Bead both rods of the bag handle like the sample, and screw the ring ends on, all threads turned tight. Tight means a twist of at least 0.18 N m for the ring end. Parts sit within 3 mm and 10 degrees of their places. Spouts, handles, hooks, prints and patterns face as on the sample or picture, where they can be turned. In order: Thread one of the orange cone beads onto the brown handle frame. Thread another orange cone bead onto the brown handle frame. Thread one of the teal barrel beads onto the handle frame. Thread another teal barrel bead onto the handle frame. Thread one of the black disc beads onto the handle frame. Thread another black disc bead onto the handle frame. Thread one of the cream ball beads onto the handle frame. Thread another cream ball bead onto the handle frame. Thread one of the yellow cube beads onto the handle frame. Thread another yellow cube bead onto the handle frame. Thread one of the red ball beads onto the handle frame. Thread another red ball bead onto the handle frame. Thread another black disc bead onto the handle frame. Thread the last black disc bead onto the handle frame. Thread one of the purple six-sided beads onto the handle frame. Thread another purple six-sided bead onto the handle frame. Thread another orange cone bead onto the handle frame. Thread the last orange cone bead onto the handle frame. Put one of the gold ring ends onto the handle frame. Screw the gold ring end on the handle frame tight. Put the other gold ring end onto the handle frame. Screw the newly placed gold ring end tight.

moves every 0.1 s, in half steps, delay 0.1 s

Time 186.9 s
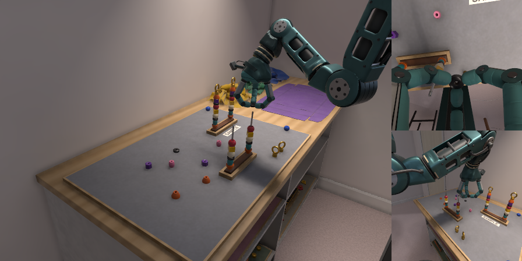C527 R549580459500600501596500527018t500482636i515509636m485509636e598550412

R493476456499504501500
R497500479
R499508496
R500506500499500499500
hold
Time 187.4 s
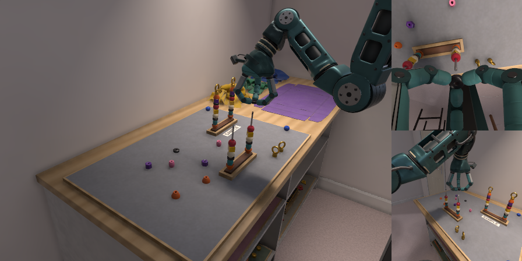C527 R548576451500600501597500524018t500482636i515509636m485509636e599551409

hold
R497512500
R497524500
R500526500
R500522500
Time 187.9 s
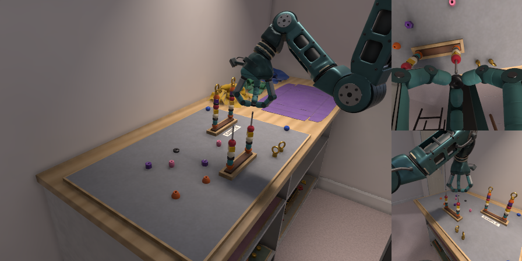C527 R547579451501600500597499524018t500482636i515509636m485509636e599551408

R499518501
R500516500
R500516500
R500520500i498497498m502497498
R500532500i498497498m502497498
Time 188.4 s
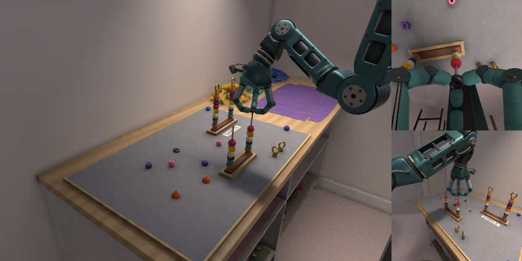C527 R547584451501600500597499524018t500482636i515509636m485509636e601551406

R500542500i498497498m502497498
R500546500i498497498m502497498
R500542500i498497498m502497498
R503526500i498497498m502497498
R501510501i498497498m502497499
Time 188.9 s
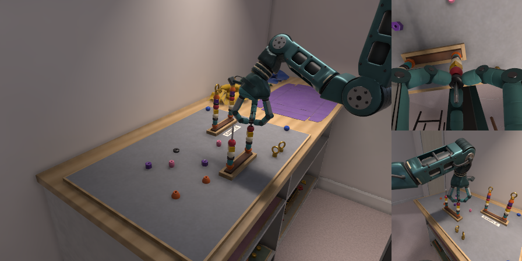C527 R547594451501600500597499524018t500482636i515508636m485509636e603551404

Ri498497498m502497499
Ri498497499m502497499
R500500500i498497498m502497498
Ri498497498m502497498
R500498500t500501499i499498499m501498499
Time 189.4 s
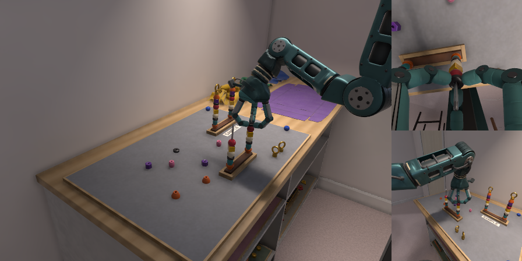C527 R547595451501600500597499524018t500482636i515508636m485509636e603551404

Rt500501500i499500500m500500501
R500488500t500499500i501501500m499501500
R500472500t500498500i502501500m498501500
R499452501t500497500i502501500
R497432500t500497500i503502500m497501500
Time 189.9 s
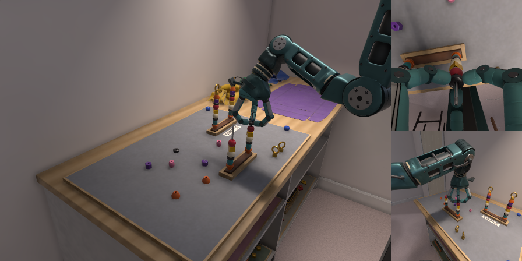C527 R547591451500600500597499524021t500481636i516509636m483510636e602551405

R483436502t500495500i505503500m495503500
R457458506
R429488510t500497500
R407510513
R397526514
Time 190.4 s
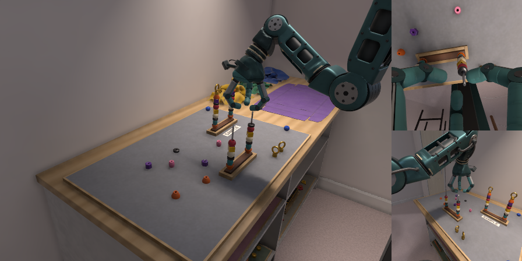C527 R539580452501600500597499524032t500476636i521512636m479512636e596550412

R397534514
R400538514
R400540514
R400542514
R400544514i501500500
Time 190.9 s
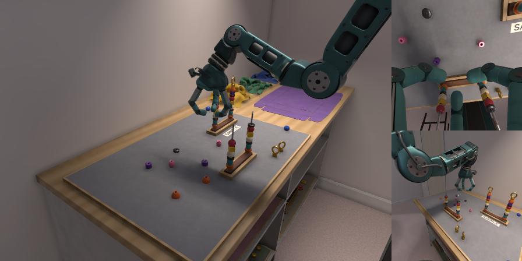C527 R513589456501600500597499524033t500475636i521512636m478513636e580545421

R403544514
R408546514
R430542511
R458536507
R484526503
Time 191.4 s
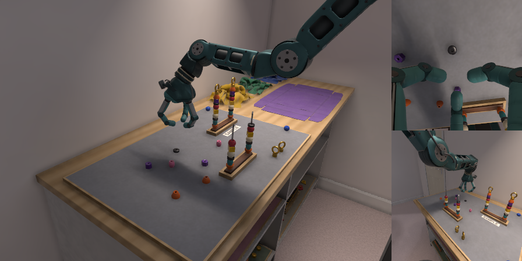C527 R489600459502600500597498524034t500475636i522513636m478513636e561535429

hold
hold
R501500501
hold
hold
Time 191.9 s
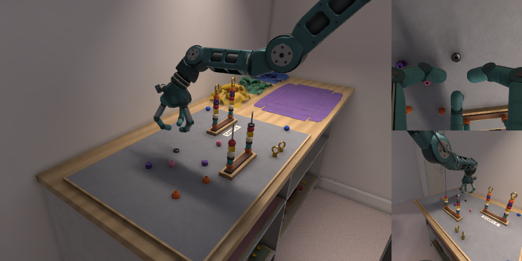C527 R487603459501600500597499524034t500475636i522513636m478513636e559533430

R500506500
R500518500e501520499
R500534500e501538499
R500546500e501548499
R500548500e501546499
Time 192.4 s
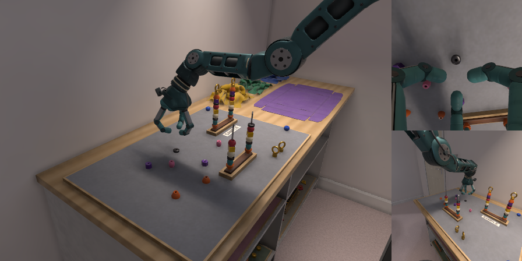C527 R487608459500600500597499524034t500475636i522513636m478513636e559539430

R500542500e501546499
R500528500e501534499
Re501514499
hold
hold
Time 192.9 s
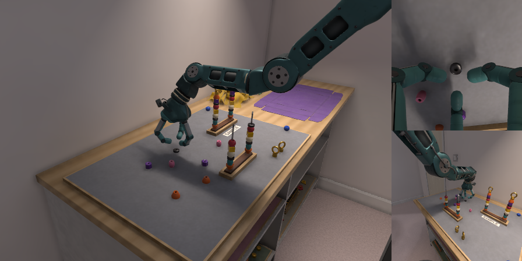C527 R487616459500600500597499524034t500475636i522513636m478513636e559546430

hold
hold
R499516501500502500500
R499532501
R499540501
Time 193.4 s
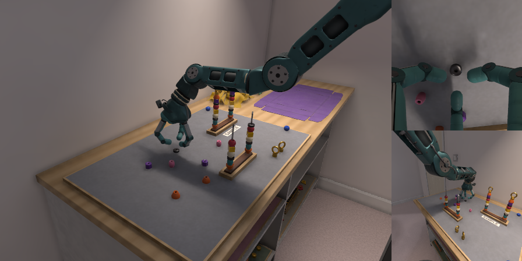C527 R487619459501600500597499524034t500475636i522513636m478513636e558545430

R499538501
R500528500
R500518500
R500508500500500503500
hold
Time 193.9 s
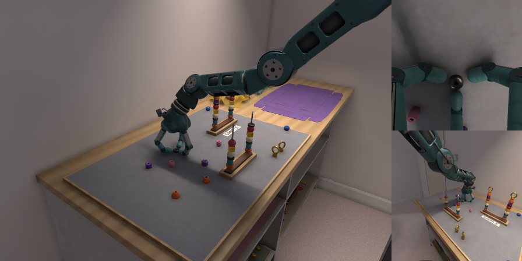C527 R487625460500600500597500524033t500475636i522513636m478513636e556542432

hold
Ri500500501m500500501
Rt500502501i498499501m502499501
Rt500504501i496498501m504498501
Rt500504500
Rt500504500i496497500m504497500
Rt500504500i495497500m505497500
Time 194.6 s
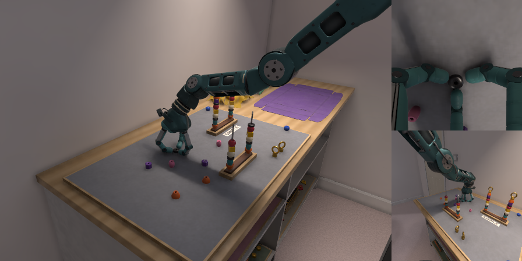C527 R487625460499600500597500524026t500479636i519511637m481511637e556543432

hold
Rt500503500i496497500m504497500
Rt500504500i495497500m504497500
Rt500500499i498499499m502499499
Rt500502498i496498497m504497497
R499502499
R499486499t500504498i495497497m505497497
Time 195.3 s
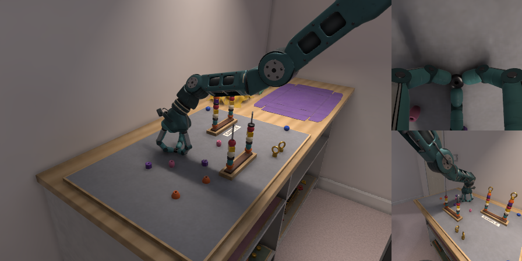C527 R487625460499600500597500524019t500482636i515509637m485509637e556543432

R500468497
R508454482
R516450461
R526442439
R533436425
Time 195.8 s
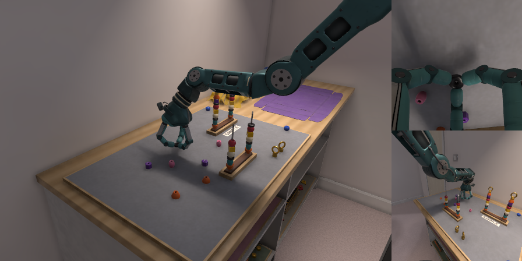C527 R489615454499600500597501524017t500483636i515508636m485508636e565551424

R539432423
R543430425
R551430431
R559430440
R569428455
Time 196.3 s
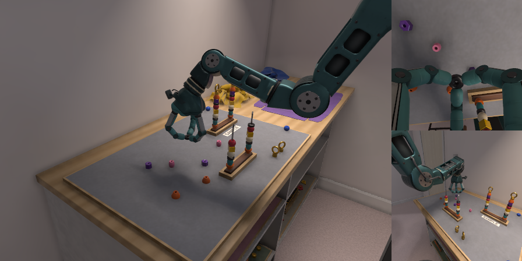C527 R499599437499600501597501523017t500483636i515508636m485508636e575558415

R577428464
R582432475
R585434484
R581442489
R571454490
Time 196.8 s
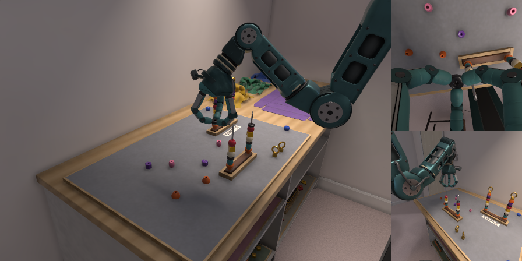C527 R521579428498600500597501523017t500483636i515508636m485508636e588562410

R547480493
R521504497
R506510500
hold
hold
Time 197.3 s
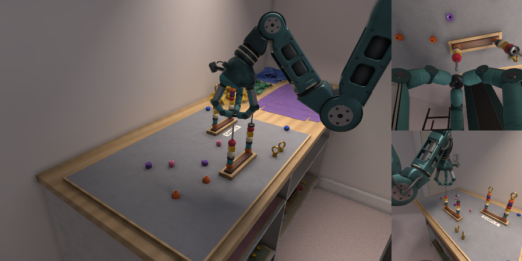C527 R530576427499600500597501523017t500483636i515508636m485508636e591562409

hold
R500514500
R500524500
R501528499
R500522500
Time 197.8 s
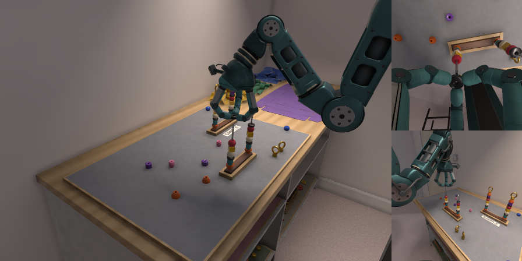C527 R529579427500600500597500523017t500483636i515508636m485508636e593563408

R500518500
R501516501
R501518501
R500520500
R500530500
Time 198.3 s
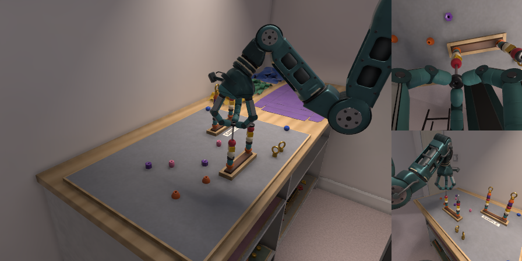C527 R530585427500600500597500524017t500483636i515508636m485508636e596563406

R500540500
R500546500
R500544500
R500528500
hold
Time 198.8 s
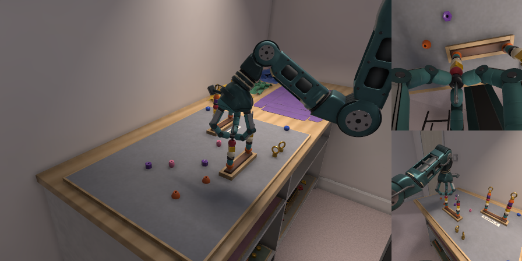C527 R530594427500600500597500524017t500483636i515508636m485508636e600564404

Ri496497498m504496498
Ri496497498m504496498
Rt500502498i497497498m503497498
Rt500501499i499499499m501499499
R500496500t500499500i501500500m499500500
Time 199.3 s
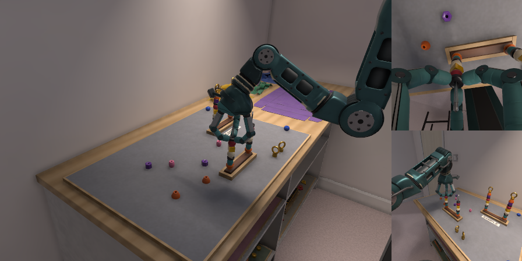C527 R529595427500600500597500524017t500482636i515508636m486508636e601564404

R500480500t500499500i501501500m499501500
R500462500t500498500i502501499m498501499
R499438499t500497500i502501499m498501499
R492424497501500501500t500494500i505503500m495503500
R469442490501500504500i505503500m495503500
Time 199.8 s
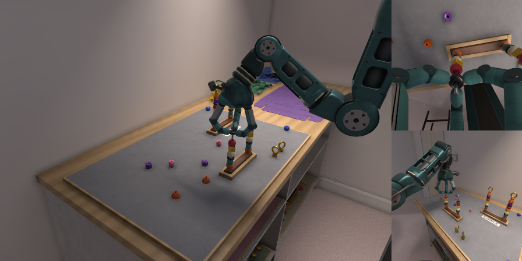C527 R529585427499600500597501524023t500479636i517510636m483510636e596563406

R446476481
R424510474500500503500i502501500
R410532470
R407546473501500504500
R405550480502500506500
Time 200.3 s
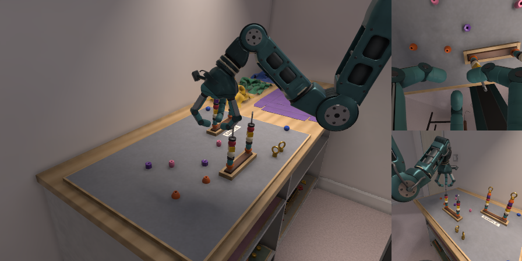C527 R512584421497600501597503524033t500475636i521512636m479512636e584561408

R407552492
R408554504501500507500
R409554521
R410554531501500507500
R412552543501500507500
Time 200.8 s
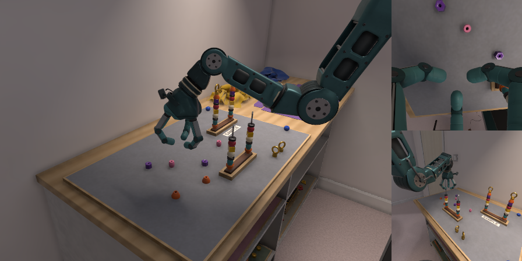C527 R488598422493600502597506524033t500475636i521512636m479512636e570556410

R418554549501500507500
R423552552502500506500
R431552545502500506500
R454544533
R479536519501502504500
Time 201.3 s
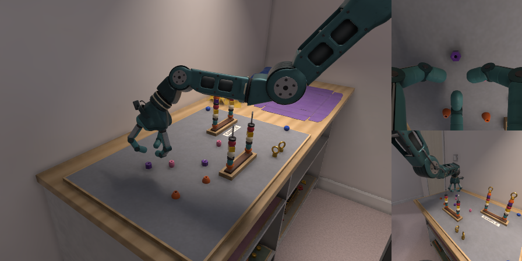C527 R468611433490599503597509524033t500475636i521512636m479512636e553545417

R495522507
hold
hold
R500516500
R499532501
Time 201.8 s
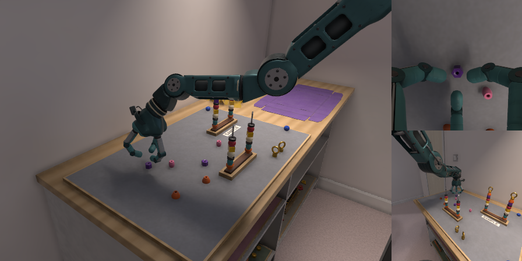C527 R467615434488599504597511523033t500475636i521512636m478512636e551544418

R499540501
R499538501
R500530500
R500518500
hold
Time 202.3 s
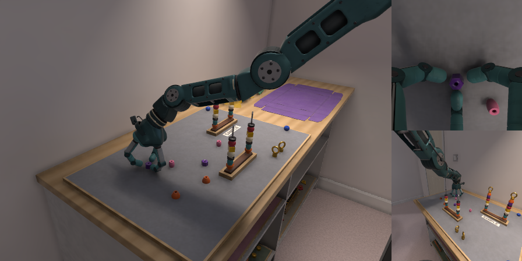C527 R466624434488599504597511523033t500475636i521512636m478512636e547539419

R500502500
hold
hold
Rt500504500i498499500m502499501
Rt500506500i496498500m504498501
hold
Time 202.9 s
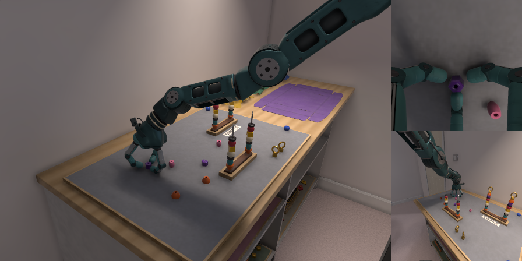C527 R466624434488599504597511523029t500478636i520512636m480512636e546539419

Rt500504500i496498500m504498500
Rt500503500i496498500m504497500
Rt500503500i496498500m504497500
Rt500503500i496498500m504498500
Rt500504500i496498500m504498500
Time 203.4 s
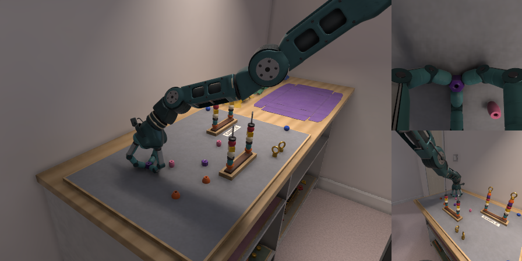C527 R466624434488599504597511523017t500483637i515508636m485509637e546539419

Rt500499500i499500500m501500500
R500500500t500501498i497499498m503498498
R500498500t500502497i496498496m504497496
R500484500i496498497
R501468499500498500500t500503499
R520460498500494500500m504498498
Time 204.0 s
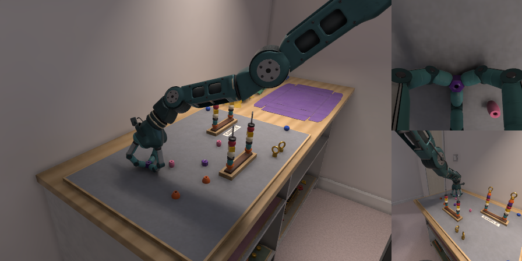C527 R466623434488599504597511523015t500484635i514508635m486508636e548540419

R544458496500488500500
R573456492500484500500
R590454490500480500500
R593458490499480499500
R583468491499482499500
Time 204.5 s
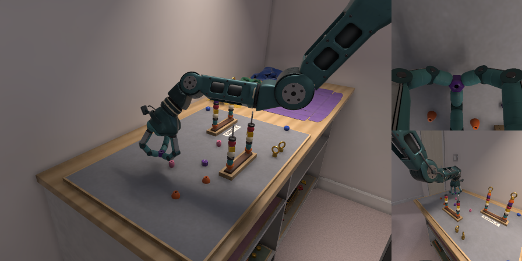C527 R482611432487599502593511536015t500484636i514508636m486508636e570555415

R553490493499486499500
R524510497499490499500
R506514500
hold
hold
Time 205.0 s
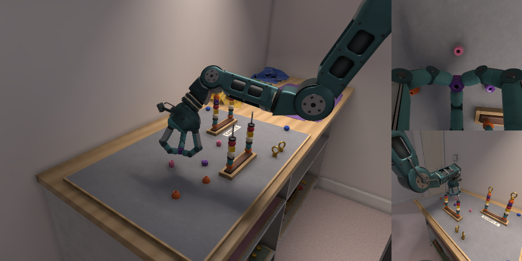C527 R492610431488599501589511544015t500484636i514508636m486508636e576558414

hold
R500498500
R500490500e500490500
R500474500e501474499
R500458500e501460499
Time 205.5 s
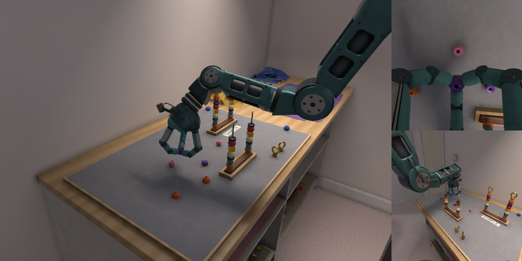C527 R491608431488599501589511544015t500484636i514508636m486508636e575556414

R500448500e500456500
R500448500e500456500
R500452500e500458500
R500460500e500458500
R500466500e501458499
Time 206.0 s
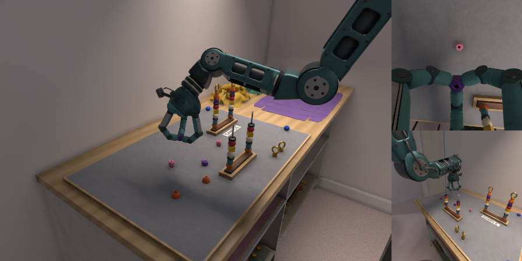C527 R491595431488599501589511544015t500484636i514508636m486508636e575544414

R500476500e501462499
hold
hold
hold
hold
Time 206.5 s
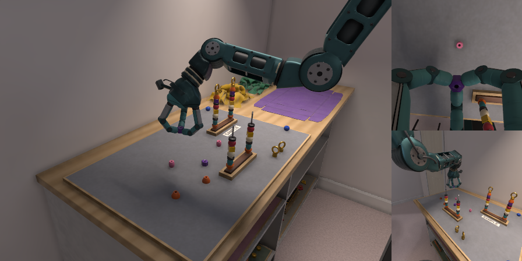C527 R492592431488599501589511544015t500484636i514508636m486508636e575539414

hold
R507490499500498500500
R519480497500494500500
R546468494500488500500
R570462491500482500500
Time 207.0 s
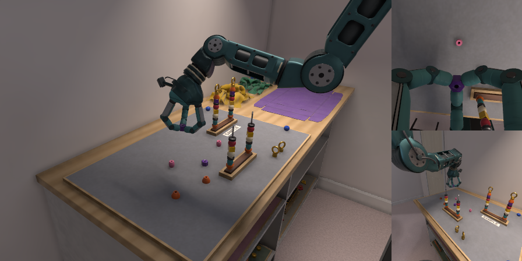C527 R494589431488599500588511546015t500484636i514508636m486508636e577540413

R586458491500480500500
R590456490500480500500
R593456490501478499500
R593460490500478497500
R584466489499480499500
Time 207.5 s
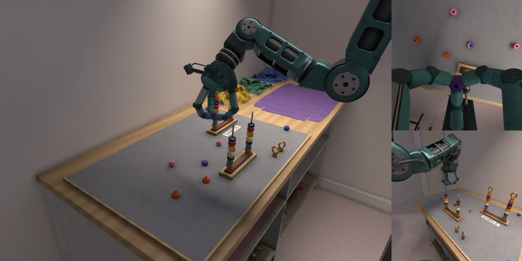C527 R516578428487599499578511562015t500484636i514508636m486508636e591544410

R570476491499484499500
R544494496500488497500
R520510498500492497500
R504512499
R500506500
